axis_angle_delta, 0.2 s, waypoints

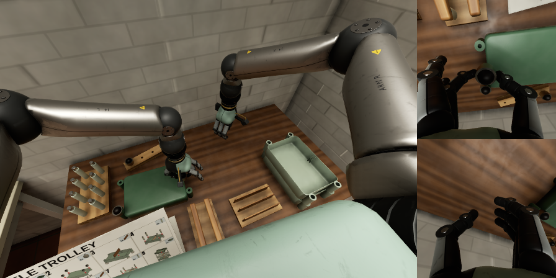R 572 -232 192, 1 0 -100, -59 81 0, 30, tips 0 -25 145, 23 23 146, 0 23 146, -23 23 146. L 433 1 144, 1 1 -100, 15 99 1, 30, tips 0 24 144, 23 -78 145, 0 -24 146, -23 -80 144. Base. Camera 128 -22 752, 59 -17 -79, -28 -96 0

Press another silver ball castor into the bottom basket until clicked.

right position: 0.0 0.0 0.0; rotation: -0.94 0.31 0.10 0.1; gripper: 3.0; thumb: 0.0 0.0 0.0; index: 0.0 0.0 0.0; middle: 0.0 0.0 0.0; ring: 0.0 0.0 0.0
left position: -2.1 -1.8 -1.1; rotation: -0.01 0.07 1.00 1.4; gripper: 1.5; thumb: 0.0 -4.0 -2.4; index: 0.0 0.0 0.0; middle: 0.0 5.7 -4.5; ring: 0.0 0.0 0.0
base: 0.0 0.0 0.0
